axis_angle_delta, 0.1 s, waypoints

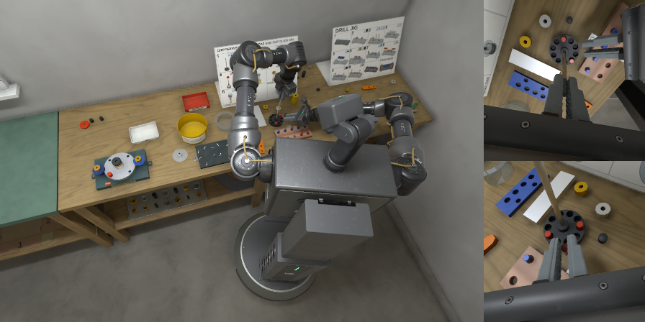R 557 51 72, 32 70 -64, 91 -42 0, 10. L 579 103 197, 0 0 -100, -82 -58 0, 7. Base. Camera -361 281 1244, 48 -1 -88, 7 -100 4

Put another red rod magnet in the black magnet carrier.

right position: 0.9 1.6 0.0; rotation: -0.08 0.76 -0.64 0.3; gripper: 0.8
left position: 0.0 0.0 0.0; rotation: -0.48 -0.88 0.00 0.3; gripper: 0.0
base: 0.0 0.0 0.0
